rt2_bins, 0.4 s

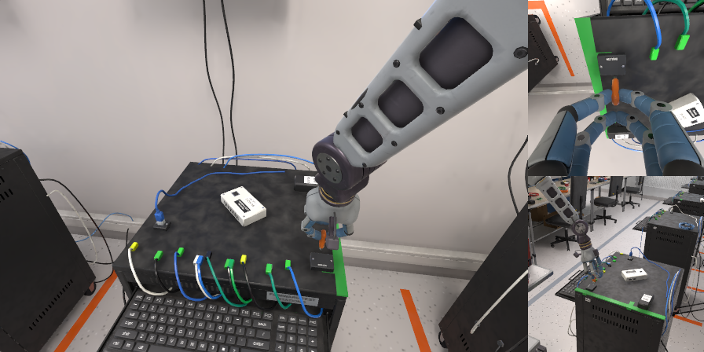R 698 132 1041, 38 0 -92, 1 100 1, 3, tips 18 -10 145, 18 9 145, -18 5 146, -18 -5 146. Camera 281 203 1441, 83 12 -55, 14 -99 0

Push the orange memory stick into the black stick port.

0 117 124 120 128 128 128 255 128 128 128 128 128 128 128 128 128 128 128 128
